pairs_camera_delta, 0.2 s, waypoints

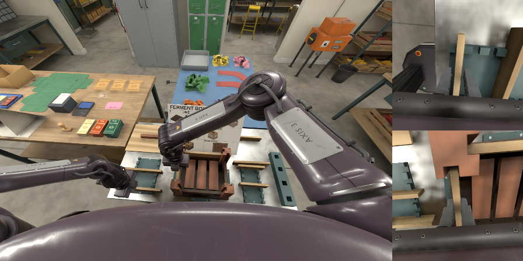R -88 185 654, -1 57 82, 100 6 -3, 11. L -317 295 668, 0 57 82, 8 -82 57, 22. Base. Head 0 55. Camera 764, 0 -57 -82

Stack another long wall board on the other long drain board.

R: position x=+0 y=+0 z=+1 rotation rx=+0.0 ry=+0.7 rz=+0.2 grip=+10 | L: position x=+0 y=+0 z=+0 rotation rx=+0.0 ry=+0.4 rz=-0.2 grip=-22 | base forward=+0 left=+0 turn_left=+0.0 | head pan=+0.1 tilt=+0.0
